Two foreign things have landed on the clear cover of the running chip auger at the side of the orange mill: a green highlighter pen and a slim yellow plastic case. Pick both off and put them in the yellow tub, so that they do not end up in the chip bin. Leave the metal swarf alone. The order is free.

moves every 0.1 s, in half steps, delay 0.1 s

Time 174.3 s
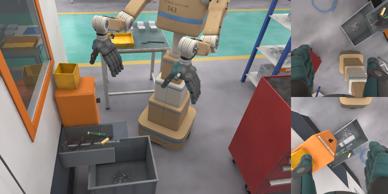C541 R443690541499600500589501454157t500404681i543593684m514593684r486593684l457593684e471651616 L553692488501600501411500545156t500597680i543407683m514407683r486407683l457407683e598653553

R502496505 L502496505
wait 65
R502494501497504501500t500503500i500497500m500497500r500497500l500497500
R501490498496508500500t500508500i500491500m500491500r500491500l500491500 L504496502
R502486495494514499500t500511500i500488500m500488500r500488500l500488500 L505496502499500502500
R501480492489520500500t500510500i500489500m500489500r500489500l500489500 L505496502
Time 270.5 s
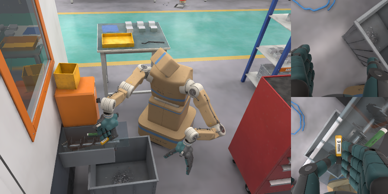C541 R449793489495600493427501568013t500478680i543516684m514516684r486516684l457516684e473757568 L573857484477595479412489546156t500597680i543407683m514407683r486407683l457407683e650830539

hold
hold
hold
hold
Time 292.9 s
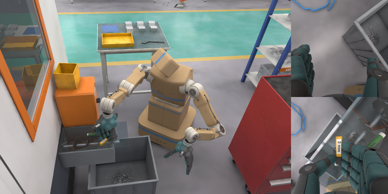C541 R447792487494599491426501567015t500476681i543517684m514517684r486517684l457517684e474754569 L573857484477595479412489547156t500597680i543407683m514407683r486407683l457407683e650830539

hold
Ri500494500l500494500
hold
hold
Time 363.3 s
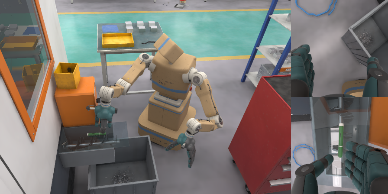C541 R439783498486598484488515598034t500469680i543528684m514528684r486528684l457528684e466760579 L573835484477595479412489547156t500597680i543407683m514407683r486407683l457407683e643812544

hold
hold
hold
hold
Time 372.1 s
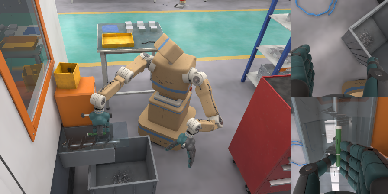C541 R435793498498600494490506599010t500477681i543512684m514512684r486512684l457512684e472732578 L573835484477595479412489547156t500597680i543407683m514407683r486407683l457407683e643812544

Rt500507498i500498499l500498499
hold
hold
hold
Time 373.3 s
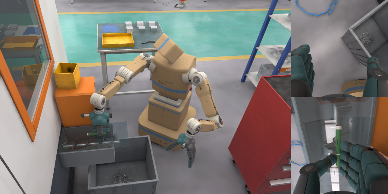C541 R435793498498600494490506599007t500479680i543512683m514512683r486512683l457512683e472732578 L573835484477595479412489547156t500597680i543407683m514407683r486407683l457407683e643812544

hold
hold
hold
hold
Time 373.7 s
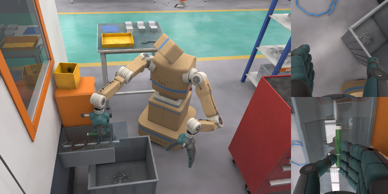C541 R435793498498600494490506599007t500479680i543512683m514512683r486512683l457512683e472732578 L573835484477595479412489547156t500597680i543407683m514407683r486407683l457407683e643812544

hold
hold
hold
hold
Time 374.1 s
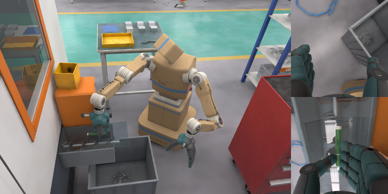C541 R435793498498600494490506599007t500479680i543512683m514512683r486512683l457512683e472732578 L573835484477595479412489547156t500597680i543407683m514407683r486407683l457407683e643812544

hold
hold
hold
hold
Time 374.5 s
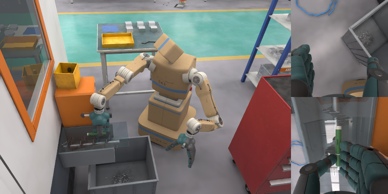C541 R435793498498600494490506599007t500479680i543512683m514512683r486512683l457512683e472732578 L573835484477595479412489547156t500597680i543407683m514407683r486407683l457407683e643812544

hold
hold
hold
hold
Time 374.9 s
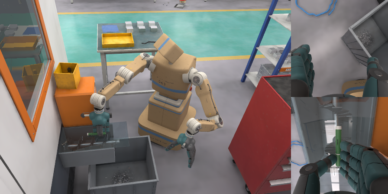C541 R435793498498600494490506599007t500479680i543512683m514512683r486512683l457512683e472732578 L573835484477595479412489547156t500597680i543407683m514407683r486407683l457407683e643812544

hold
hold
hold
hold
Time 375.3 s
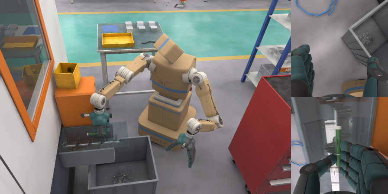C541 R435793498498600494490506599007t500479680i543512683m514512683r486512683l457512683e472732578 L573835484477595479412489547156t500597680i543407683m514407683r486407683l457407683e643812544

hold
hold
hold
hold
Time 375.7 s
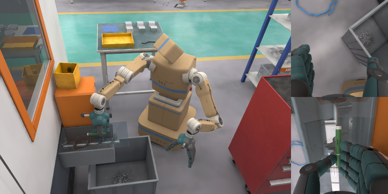C541 R435793498498600494490506599007t500479680i543512683m514512683r486512683l457512683e472732578 L573835484477595479412489547156t500597680i543407683m514407683r486407683l457407683e643812544

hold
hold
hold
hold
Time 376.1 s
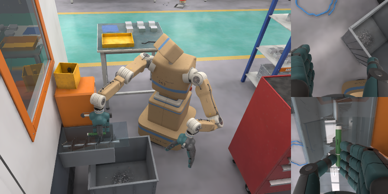C541 R435793498498600494490506599007t500479680i543512683m514512683r486512683l457512683e472732578 L573835484477595479412489547156t500597680i543407683m514407683r486407683l457407683e643812544

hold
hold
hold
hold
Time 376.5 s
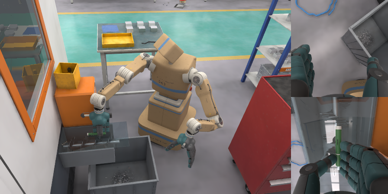C541 R435793498498600494490506599007t500479680i543512683m514512683r486512683l457512683e472732578 L573835484477595479412489547156t500597680i543407683m514407683r486407683l457407683e643812544

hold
R509558550517506492500e473596497
R514502513499500502500
R516494498
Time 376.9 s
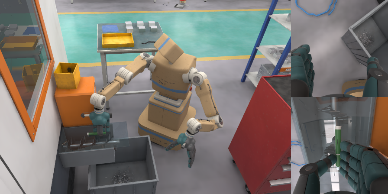C541 R436794501500600497492503600009t500477680i543512683m514512683r486512683l457512683e468746578 L573834484477595478412489547156t500597680i543407683m514407683r486407683l457407683e643812545

R522500501
R523502512502500496500t500503499m500498499r500498499
R525504513
R527504512503498497500 L501496503
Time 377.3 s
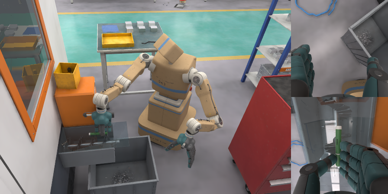C541 R438793499498600493490506599006t500480680i543511683m514511683r486511683l457511683e467751578 L572835484477595479412489547156t500597680i543407683m514407683r486407683l457407683e643812544

R528504510505496498500
R529504508505490498500
R531504509503486499500
R532504507501482498500
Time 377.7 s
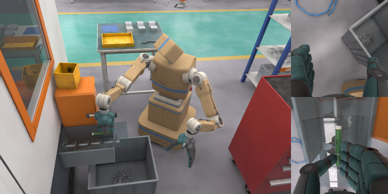C541 R444793499499600496485504599006t500480680i543511683m514511683r486511683l457511683e469754577 L573835484477595479412489547156t500597680i543407683m514407683r486407683l457407683e643812545

R533504506501476498500
R533504506501472498500
R533504504501468498500
R534504502501466498500
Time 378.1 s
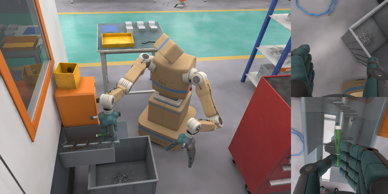C541 R451793499500600496468503595006t500480680i543511683m514511683r486511683l457511683e471757577 L573835484477595479412489547156t500597680i543407683m514407683r486407683l457407683e643812545

R534504502501464498500
R533504499501462498500
R536504498501462498500
R536504498501462498500
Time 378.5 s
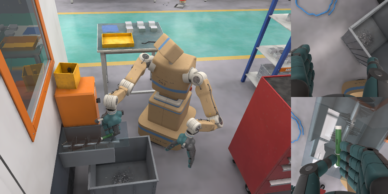C541 R457793498501600497446503584006t500480680i543511683m514511683r486511683l457511683e473758576 L573835484477595479412489547156t500597680i543407683m514407683r486407683l457407683e643812545

R536504498501464498500
R536504498500468500500
R536504498500474500500
R534504497501478498500
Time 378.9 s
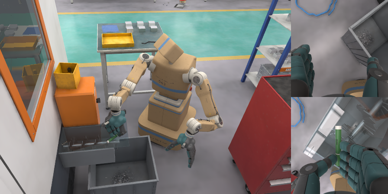C541 R464793497501600498426503567006t500480680i543511683m514511683r486511683l457511683e477758574 L573835484477595479412489547156t500597680i543407683m514407683r486407683l457407683e643812545

R531504498499482497500
R529504498498488499500
R527504499500494500500
R524504500
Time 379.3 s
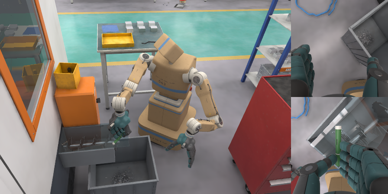C541 R470793495502600497418503557006t500480680i543511683m514511683r486511683l457511683e481758573 L573835484477595479412489547156t500597680i543407683m514407683r486407683l457407683e643812545

R520504500
R514504502
R510504502
R507504505
